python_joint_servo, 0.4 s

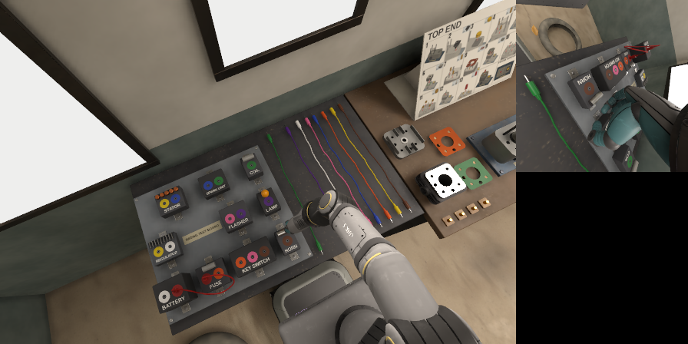R joints -19 8 -30 132 -133 -42 34, 393 0 96, 30 -24 -92, -1 97 -26, 10, tips 15 24 91, 15 55 92, 6 37 63. Torso joints 584. Base. Camera 282 130 901, 35 -11 -93, -45 -89 -6
arm.servo_j([-0.326, 0.135, -0.532, 2.302, -2.320, -0.730, 0.601])
arm.gripper.move(0.010)
arm.move_thumb(0.015, 0.024, 0.091)
arm.move_index(0.015, 0.055, 0.092)
arm.move_middle(0.006, 0.037, 0.063)
torso.move(0.584)
base.move(0.000, 0.000, 0.000)

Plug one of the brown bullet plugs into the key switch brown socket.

arm.servo_j([-0.081, 0.449, -0.711, 1.959, -2.440, -1.165, 0.504])
arm.move_thumb(0.015, 0.023, 0.091)
arm.move_index(0.014, 0.056, 0.092)
